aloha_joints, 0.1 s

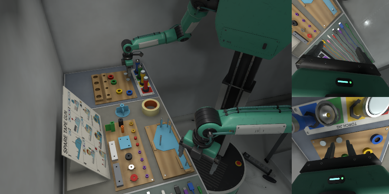R joints -35 24 47 92 42 -83 -1, 141 -682 65, 0 1 -100, 64 77 0, 38. L joints 72 15 -87 73 74 -83 59, 652 31 253, 0 0 -100, 0 100 0, 110. Torso joints 930. Base. Camera 1105 118 929, -62 -42 -66, -57 82 1
[1.256, 0.267, -1.527, 1.282, 1.289, -1.448, 1.027, 1.00, -0.618, 0.427, 0.828, 1.600, 0.725, -1.453, -0.026, 0.34, 0.930, 0.000, 0.000, 0.000]

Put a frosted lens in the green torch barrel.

[1.256, 0.268, -1.527, 1.283, 1.290, -1.448, 1.027, 1.00, -0.587, 0.434, 0.802, 1.520, 0.710, -1.396, -0.053, 0.34, 0.930, 0.000, 0.000, 0.000]
